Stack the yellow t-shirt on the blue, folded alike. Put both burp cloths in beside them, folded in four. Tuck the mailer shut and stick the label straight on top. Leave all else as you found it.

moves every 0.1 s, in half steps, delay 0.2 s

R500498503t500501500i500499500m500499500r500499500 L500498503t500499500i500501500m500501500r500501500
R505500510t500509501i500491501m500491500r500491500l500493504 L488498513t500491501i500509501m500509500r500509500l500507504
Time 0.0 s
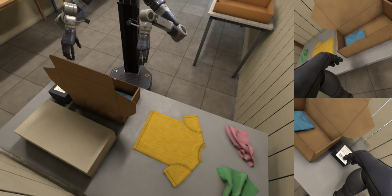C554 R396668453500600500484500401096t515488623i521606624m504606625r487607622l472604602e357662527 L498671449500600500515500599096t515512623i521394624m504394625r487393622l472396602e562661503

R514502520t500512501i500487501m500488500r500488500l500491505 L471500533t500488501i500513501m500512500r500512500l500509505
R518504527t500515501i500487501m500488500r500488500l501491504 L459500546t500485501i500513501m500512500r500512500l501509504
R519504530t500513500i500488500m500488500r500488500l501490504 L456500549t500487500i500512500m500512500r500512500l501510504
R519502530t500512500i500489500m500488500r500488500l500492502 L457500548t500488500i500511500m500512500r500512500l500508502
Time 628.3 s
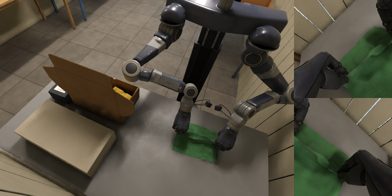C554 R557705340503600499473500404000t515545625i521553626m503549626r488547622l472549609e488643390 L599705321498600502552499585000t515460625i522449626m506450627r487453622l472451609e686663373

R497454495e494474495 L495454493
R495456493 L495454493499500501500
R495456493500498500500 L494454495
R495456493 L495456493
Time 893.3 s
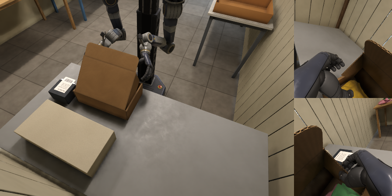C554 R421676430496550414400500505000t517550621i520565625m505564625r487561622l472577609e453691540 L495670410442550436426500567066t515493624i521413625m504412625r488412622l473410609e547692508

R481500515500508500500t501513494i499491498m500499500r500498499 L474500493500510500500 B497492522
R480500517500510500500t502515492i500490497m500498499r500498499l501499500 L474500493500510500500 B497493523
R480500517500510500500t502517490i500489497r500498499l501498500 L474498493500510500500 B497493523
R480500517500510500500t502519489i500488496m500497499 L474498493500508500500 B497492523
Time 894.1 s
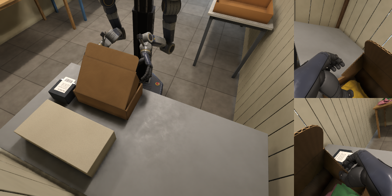C554 R420676430496550414400500505000t517550621i520565625m505564625r487560621l473574609e453690541 L495671410442550436426500567066t515493624i521413625m504412625r488412622l473410609e547692507

R481500515501508499500i499491498 L474498493500510500500e511498470 B497493522
R481500515500508497500l500499500 L476500494500508500500 B497493521
R482500514499508499500 L480500493500506500500 B497493520
R485500514500508500500t501515492i500491497m500498499r499500500 L477498496500508500500 B498493519
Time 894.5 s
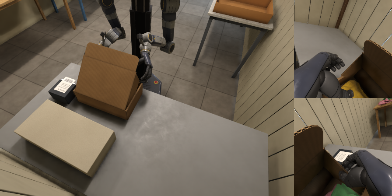C554 R420676430496550414400500505000t517550621i520566625m505564625r488560621l472574609e452689541 L494670410441550436427500568066t515493624i521413625m504412625r488412622l473410609e548692507

R485500514500506500500t502517491i500489497l500499500 L478498494500508500500 B498494517
R486500512500506500500t502518490m500497499 L481500494500506500500 B498495516
R488500511500506500500t501516492i500490498m500498500l500499500 L486498495500506500500 B498495514
R489500509500504500500t501513493i500491497m500499500 L486498498500506500500 B498496513
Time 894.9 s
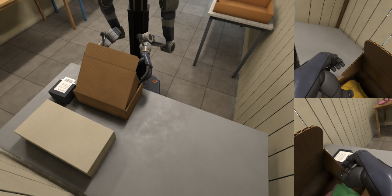C554 R420676430496550413400500505000t517550621i520565625m505564625r487560621l472573609e451689542 L494671410441550436426500568066t515493624i521413625m504412625r488412622l473410609e548691507

R491500508500504500500t501511494l500499500 L486498498 B498497511
R493500507t501514492i500490497m500498499r501499500 L489500498500504500500 B499497509
R495500506500502500500t501511494i499491498 L494500497 B499497507
R496498504m500499500l500499500 L496498499500502500500 B499498505
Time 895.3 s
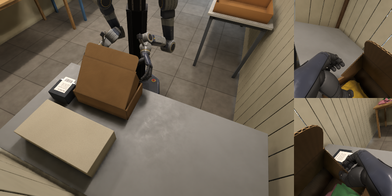C554 R420676430496550414400500505000t517550621i521566625m505565625r487560621l472572609e451688542 L494670410442550436426500567066t515493624i521413625m504412625r488412622l473410609e548691508

B500499503
R500500503t501513494
Rt501513493m500498499l501499500
hold
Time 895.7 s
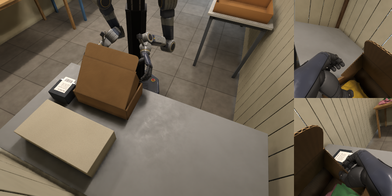C554 R420676430496550414400500504000t517550621i520566625m505565625r488560621l472571609e451688542 L494670410441550436426500568066t515493624i521413625m504412625r488412622l473410609e548691508

Rt501515492i500489497l500499500
Rt501516491m500497499l500499500
hold
Rl500499500
Rt501517490i500488496l500499500
Rt502518490i500487496l500499500
Rl500498500
R500500503500500500500 L499496504499502499500t500495500i500506500m500505500r500505500l500506500
L501486514492506488500t500488500i500513500m500512500r500512500l500513500
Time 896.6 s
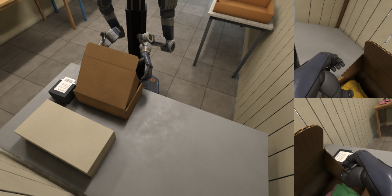C554 R420676430496550414400499504000t517551620i520566625m505564625r488560621l472568609e451688542 L494670410441550436426500568065t515493624i521413625m504412625r488412622l473410609e548691508

L503474524489510477500t500488500i500513500m500512500r500512500l499512500
Rl500498500 L503470527489514474500t500499500i500501500m500501500r500506500l500504500
L501470525486514474500t501493499i500503499m500501499r500504500l500503500
L500472527486514474500t500498500i500503500m500505500r500503500
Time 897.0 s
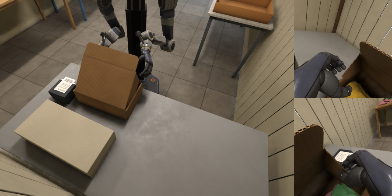C554 R420676430496550414400499504000t517551620i520566625m505564625r488560621l472566609e451688542 L495665414445555437434517573046t515484624i521424625m504422625r488424622l473422609e548691511

Rl500498500 L502472528486514474500t500496500m500505500
L503472527486514474500t500501500i500499500m500501500
L501472525486514474500t501490498i500504499m500501499
Rt501518489l501498500 L500470527487514475500t500501500i500499500m500500501
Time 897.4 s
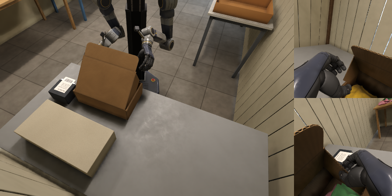C554 R420676430496550414400499505000t517551620i520566625m505564625r488560621l472564609e451688542 L496659420450559437448538576038t515480624i521427625m504426625r488427622l473425609e546692517

L499470526487514475500t500494499i500503500m500502500
L493470520486514474500t499503501i500498501m500499500
L485470514486514471500t500495500i500502500m500501500
L482470511487514472500t500503501i500499500
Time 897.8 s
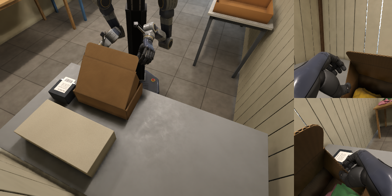C554 R420676430496550414400499505000t517551620i520566625m505564625r488560621l473562609e451688542 L495654424454562436463552577033t515476623i521429625m504427625r488427622l473425609e545692520

L482470511486516474500e523494462
L484470512486516474500e525492460
L485470511487514472500
L484470512487514472500
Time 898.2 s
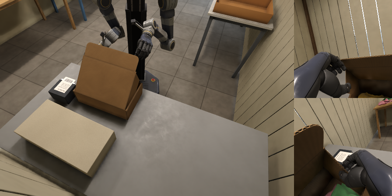C554 R420676430496550414400499505000t517551620i520566625m505564625r488560621l473562609e451688542 L491647427461564434487567573035t515478624i521428625m504428625r488427622l473425609e550691512

L484470512486514474500
L484470512486514474500
L481472510487514475500
L473476506490510481500
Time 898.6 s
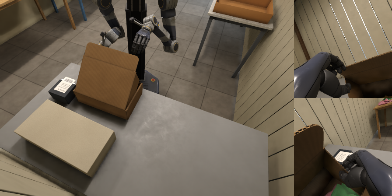C554 R420676430496550414400499505000t517551620i520566625m505564625r488560621l473562609e451688542 L488640429468565431510575566035t515478624i521428625m504428625r488427622l473425609e554688500

L463478502495506488500
L460480499497504492500
L460480499495504493500
L462480501495504493500e484470448
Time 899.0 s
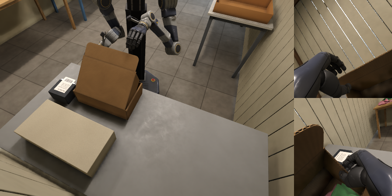C554 R420676430496550414400499505000t517551620i520566625m505564625r488560621l473562609e451688542 L480636428471565430520576562035t515478624i521428625m504428625r488427622l473425609e554681486

L465482501497504495500e485470454
L480488501
L495496503499502499500
hold
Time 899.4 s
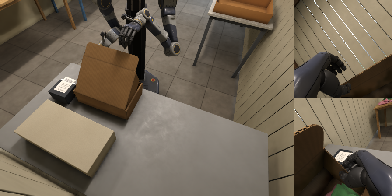C554 R420676430496550414400499505000t517551620i520566625m505564625r488560621l473562609e451688542 L474633428471564429524576560035t515478624i521428625m504428625r488427622l473425609e551676477

hold
L497506495
Rr499500500 L494514489
L492516488
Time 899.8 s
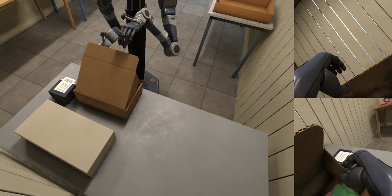C554 R420676430496550414400499505000t517551620i520566625m505564625r488560621l473562609e451688542 L474634427471564429525577559035t515478624i521428625m504428625r488427622l473425609e551676478

L492516488
Rt500515492i500489497l500501500 L492516488
Rt499511495i500491498m500499500r500501501 L492516488
Rt500513493i500490497m500498499r500500501 L492516488
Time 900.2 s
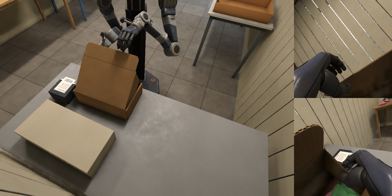C554 R420676430496550414400499505000t517551620i520566625m504564625r487560621l473562609e451688542 L473637424471564429525577559035t515478624i521428625m504428625r488427622l473425609e552678480

Rt500511495i500491498m500499500r501499500 L494514489
Rt500513493i500490497m500498500l500499500 L495508493
Rt500511494i500491498m500499500r500500499
Rt500514493i500490497m500498499
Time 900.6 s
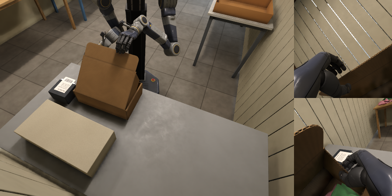C554 R420676430496550414400499505000t517550621i521566625m504565625r487561621l473562609e451688542 L471640421471564429525577559035t515478624i521428625m504428625r488427622l473425609e552679482

Rt500511494i500491497r500499500l500501500
Rm500499500r500498500
hold
hold
Rm500498499r500501500l500499500
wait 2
Rm500499500r500498499 Lt500495500i500504500m500505500r500505500l500505500
hold
Lt500495500i500504500m500505500r500505500l500505500
Lt500496500i500504500m500505500r500505500l500505500
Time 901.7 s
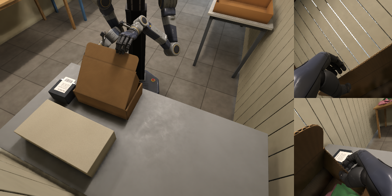C554 R420676430496550414400499504000t517550621i521566625m504565625r487560621l473562609e451688542 L471640421471564429525577559027t515474624i521431625m504432625r488432622l472429609e552679482

Lt500496500i500504500m500505500r500505500l500505500
Lt500496500i500504500m500505500r500505500l500505500
Lt500496500i500504500m500505500r500505500l500505500
Lt500496500i500504500m500505500r500505500l500505500
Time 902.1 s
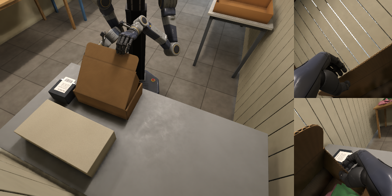C554 R420676430496550414400499504000t517550621i521566625m504565625r487560621l473562609e451688542 L471640421471564429525577559017t515469624i521436625m504438626r488438622l472435609e552679482

Lt500496500i500504500m500506500r500505500l500505500
Rm500498499r501500500 Lt500495500i500504500m500506500r500505500l500505500
Lt499495500i500504500m500506500r500505500l500505500
Lt499495500i500504500m500505500r500505500l500505500
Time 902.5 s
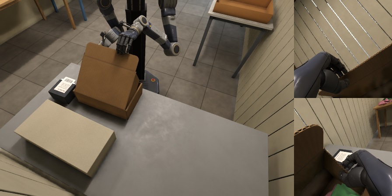C554 R420676430496550414400499504000t517550621i521566625m504565625r487560621l473562609e451688542 L471640421471564429525577559007t516465625i521441625m504444626r488443622l472441609e552679482

L500498503t500495500i500505500m500500499r500504500l501504500
Lt500499500i500505500r500501500
Lt500500499i500505500
Lt501493498i500501499m500503499r500502499l500503500
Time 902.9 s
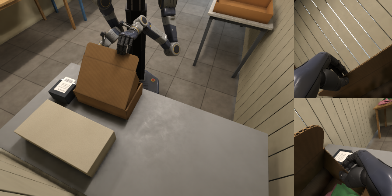C554 R420676430496550414400499504000t517550621i521566625m504564625r488560621l473562609e451688542 L471640422471564429525577559001t515462625i521446626m504446625r487447622l473446609e552679481

Lt501486496i499503498m500505499r500503499
Lt502480493i499506496m500506498
Lt502481493i499508497r501504498
Lm501506497r501505498
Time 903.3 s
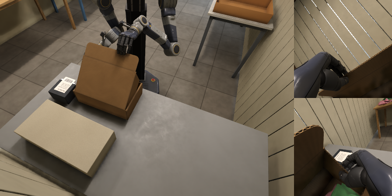C554 R420676430496550414400499504000t517550621i521566625m504564625r488560621l473562609e451688542 L471640422471564429525577559000t515460625i521447625m504447625r487447622l472449609e552679481

hold
Lr501504498
Li500507497
Ri499491498r500501501
hold
hold
Rt500513494i500490498r500499500
Rt500511495i500491498r500498499
hold
Rt500514493i500489497
Rt500512494i500490498
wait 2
Rt500514492i500489496m500497499
Rt500516491i499488496
Rt500517490i499487496m500496499
Rt500514493i500489497m500497500
Rt500517490i500487496m500497499e491504498
Rt501518490m500496499e480506495
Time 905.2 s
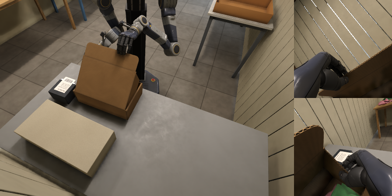C554 R420676430496550414400499505000t517550621i520566625m504564625r488560621l473562609e451688542 L471640422471564429525577559000t515460625i521447625m504447625r488447622l473449609e552679481

Ri499486496e476508494 Lm500507497r500503499
Rt500515492i500489497m500497499e476506494
Rt500506497i500496499m500499499
R499498501t500499500i500501500m500501500r500501500l500501500
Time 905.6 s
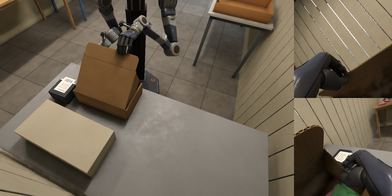C554 R420676430496550414400499505000t517550621i521566625m504564625r488560621l473562609e446689541 L471640422471564429525577559000t515460625i521447625m503447625r487447622l473449609e552679481

Rt500498500i500502500m500502500r500502500l500502500
Rt500497500i500503500m500503500r500504500l500504500
Rt500497500i500504500m500505500r500505500l500505500
Rt499479502i500511500m500511500r500510500l500510500
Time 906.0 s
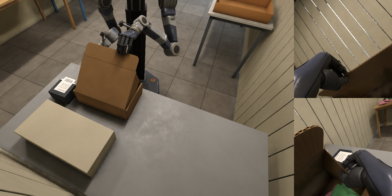C554 R420676430496550414400500504004t517548621i521568625m504566625r488562621l473564609e446689541 L471640422471564429525577559000t515460625i521447625m503447625r487447622l473449609e552679481

Rt498469503i500518500m500516500r500518500l500515500
Rt498470502i500516500m500516500l500515500
Rt499481501i500508500m500508500r500511500l501509500
Rt500490500i500499500m500502500r500505500l501505500
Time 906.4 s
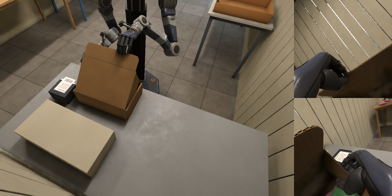C554 R420676430496550414400500504055t515516624i521587625m504585625r488581621l472582610e446689541 L471640422471564429525577559000t515460625i521447625m503447625r487447622l473449609e552679481

Rl500504500
Rt500498500
Lt501482493i499506497m501508496r501504498
hold
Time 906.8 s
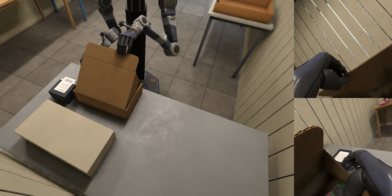C554 R420676430496550414400500504060t515509624i521585625m504585625r488584621l473587610e446689541 L471640422471564429525577559000t515460625i521447625m503447625r487447622l473449609e552679481

hold
R499500501
R497500503
hold
R500498503
hold
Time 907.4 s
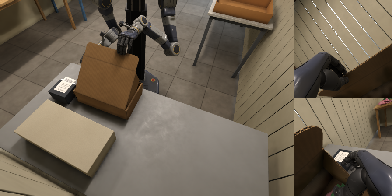C554 R420676430496550414400500504060t515509624i521585625m504585625r488584621l473587610e446689542 L471640422471564429525577559000t515460625i521447624m503447625r487447622l473449609e552679481

hold
R499498504
R496496513
R497492521
R497492527
R497492527
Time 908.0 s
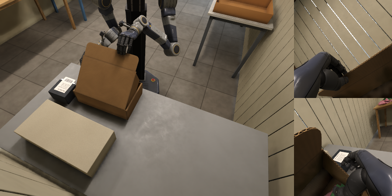C554 R419675432496550414400500504060t515509624i521585625m504585625r488584621l473587610e448688544 L471640422471564429525577559000t515460625i521447624m503447625r487447622l473449609e552679481

R497492527
R494492527e507488528
R484496524e497492524
R473500521e493494520 Li500505498m501509495l499501500
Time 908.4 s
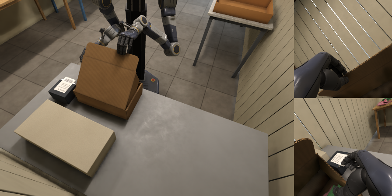C554 R418674437496550414400500504060t515509624i521585625m504585625r488584621l473587610e452685551 L471640422471564429525577559000t515460625i521447624m503447625r487447622l473449609e552679481

R467500519e492494517
R466502517e499492516
R466502517e501492514
R467500516e500496508
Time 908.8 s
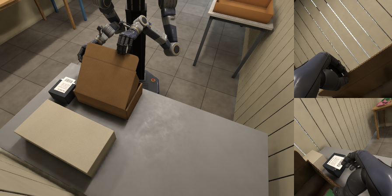C554 R411674442496550414400500504060t515509624i521585625m504585625r488584621l473587610e451683555 L471640421471564429525577559000t515460625i521447625m503447625r487447622l472450609e552679481

R466496499507492501500
R465490482517482502500
R465488474520478502500
R464488471520476502500 Lr500503499l501500500
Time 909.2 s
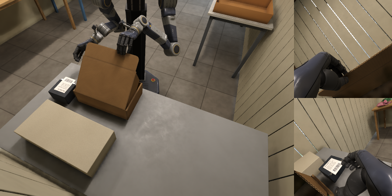C554 R404673442502555417400499497060t515509624i521585625m504585625r488584621l472587610e448686550 L471640422471564429525577559000t515460625i521447625m503447625r487447622l472450609e552679481

R467486471521476503500
R467486471521476503500
R467488471519476503500
R467488473519478503500
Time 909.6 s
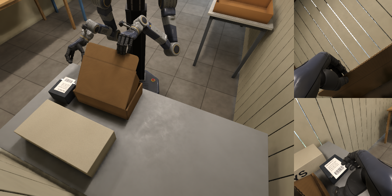C554 R397671436513566426402499482060t515509624i521585625m504585625r488584621l472587610e437692529 L471640422471564429525577559000t515460625i521447625m503447625r487447622l472450609e552679481

R481490485513486504500
R496494496504494501500
R501498501
hold
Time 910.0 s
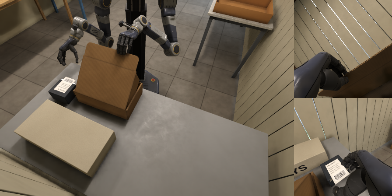C554 R392670431521574437405500468060t515509624i521585625m504585625r488584621l473587610e428692518 L471640422471564429525577559000t515460625i521447625m503447625r487447622l472450609e552679481

hold
R498496496506490505500
R495492488512476511500
R491488484512472514500
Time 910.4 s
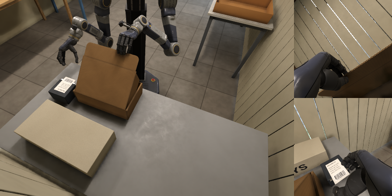C554 R392669430523577440407499463060t515509624i521585625m504585625r488584621l473587610e427692516 L471640422471564429525577559000t515460625i521447625m503447625r487447622l472450609e552679481

R491488484512472514500
R491488484512472514500
R492488485512472514500
R493490483513470512500
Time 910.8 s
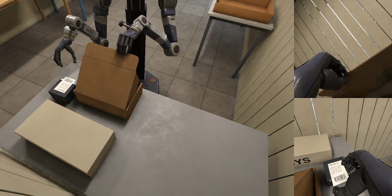C554 R390667427526585454418494443060t515509624i521585625m504585625r488584621l473587610e419690508 L471640422471564429525577559000t515460625i521447625m503447625r487447622l472450609e552679481

R493490483513470512500
R492490485512472514500
R493488483512472514500
R493488483512472514500
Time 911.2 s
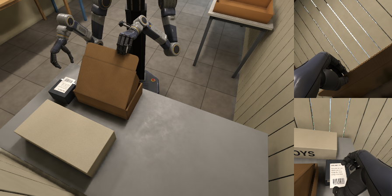C554 R388666424527591467432494427060t515509624i521585625m504585625r488584621l473587610e411685500 L471640422471564429525577559000t515460625i521447625m503447625r487447622l472450609e552679481

R493490483512472514500 Lt501483494i500504499m501510495r501504498l499501500
R493490483512472514500
R495490485512472514500
R495490485514472515500
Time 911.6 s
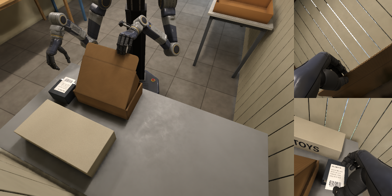C554 R386664420522596484453496412060t515509624i521585625m504585625r488584621l473587610e403680493 L471640422471564429525577559000t514460625i521447625m503448625r487447622l472450609e552679481

R496490483512472514500
R506494478505470510500
R517500475497468506500
R520502475495470506500
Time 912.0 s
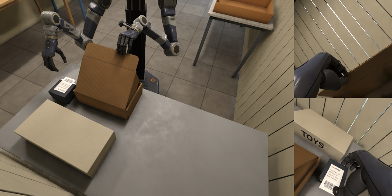C554 R385663416516599494471499404060t515509624i521585625m504585625r488584621l473587610e398674488 L471640422471564429525577559000t514460625i521447625m503448625r487447622l472451609e552679481

R518502473493470505500 Lm502510494r501503499l501500499
R521502473493468505500
R521502473493468505500
R520502475493470505500
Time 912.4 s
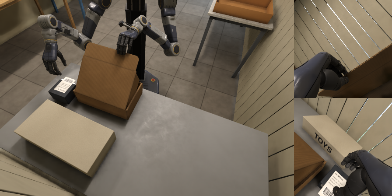C554 R390664409514599494499494400060t515509624i521585625m504585625r488584621l473587610e397673486 L471640422471564429525577559000t514460625i521447625m503448625r488447622l472450609e552679481

R518502473493470505500
R518502473495468506500
R520504475495468506500
R521504473493470505500e492484488
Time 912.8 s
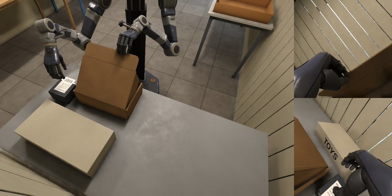C554 R393665403511599493520491402060t515509624i521585625m504585625r488584621l473587610e397670484 L471640422471564429525577559000t514460625i521447625m503448625r488447622l472450609e552679481

R521502473493470505500
R519502476493470505500
R520502475493468505500
R518502473495468506500
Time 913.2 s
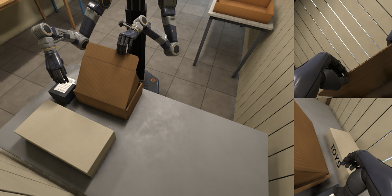C554 R397666397510599491543487411060t515509624i521585625m504585625r488584621l473587610e395667480 L471640422471564429525577559000t514460625i521447625m503448625r488447622l472450609e552679481

R521504473495470506500
R537512471494470500500
R552520469494470495500
R559524467494472495500
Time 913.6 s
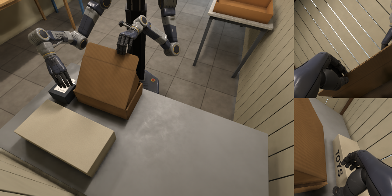C554 R405668390511599489566485426060t515509624i521585625m504585625r488584621l473587610e396662475 L471640422471564429525577559000t514460625i521447625m503447625r488447622l472450609e552679481

R560526466494472495500
R560526466495472493500
R560526466495472493500
R560528466493470493500
